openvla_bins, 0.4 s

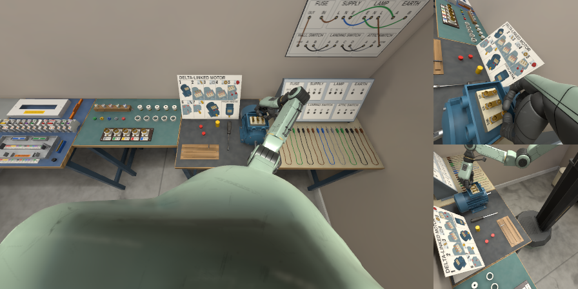R 276 -166 917, 2 51 86, -61 -68 41, 0, tips 18 45 129, 29 66 131, 8 53 87, -14 50 77. Base. Camera 914, 0 -48 -88

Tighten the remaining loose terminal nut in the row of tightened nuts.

128 128 128 128 128 128 0 129 122 130 126 133 130 128 128 128 128 128 128 128 128 128
